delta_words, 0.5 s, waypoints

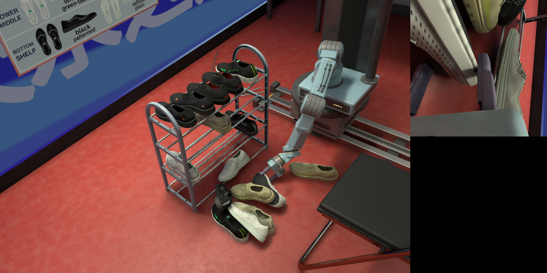R 148 1517 1340, -82 41 -39, -45 -89 1, 61. Base. Camera 1593, -7 67 74, 99 10 0

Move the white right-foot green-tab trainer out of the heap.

R right 20 up 24 away 10 tipaway 0 B500500500
